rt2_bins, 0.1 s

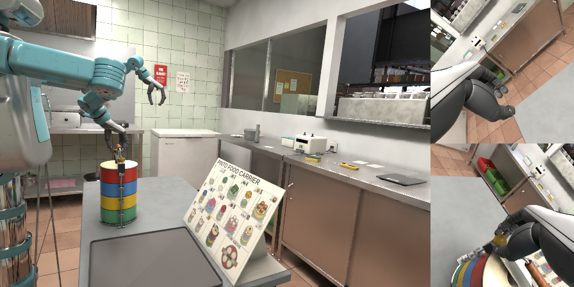R 375 24 1054, -1 0 -100, 94 34 -1, 19, tips 13 36 124, 25 67 125, 7 72 126. L 598 251 1257, 0 0 -100, -100 0 0, 28, tips 15 -25 125, 21 -68 126, 4 -69 125. Base. Camera 273 -1104 1279, 45 88 -16, 89 -45 6

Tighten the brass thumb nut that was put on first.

0 128 129 127 129 128 87 247 129 128 128 128 128 128 128 128 128 128 128 128 128 128 128 180 128 128 128 128 128 128 128 128 128 128 128 128
